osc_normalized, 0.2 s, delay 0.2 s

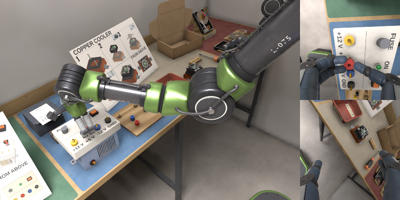R 491 -79 172, 57 14 -81, 80 -30 51, 126, tips 0 -75 146, 12 74 147, -12 74 147. L 536 616 141, -4 -2 -100, 100 5 -4, 13, tips 0 16 130, 12 -14 131, -12 -15 131. Base. Camera -64 722 703, 66 -41 -63, -57 -82 -7

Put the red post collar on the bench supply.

[0.000, 0.000, 0.000, 0.000, 0.000, 0.000, -1.00, 0.000, 0.000, 0.000, 0.000, 0.000, 0.000, 0.000, 0.000, 0.000, -0.002, 0.000, -0.028, 0.000, 0.000, 0.000, 1.00, 0.000, 0.000, 0.000, 0.000, 0.000, 0.000, 0.000, 0.000, 0.000, 0.000, 0.000, 0.000]
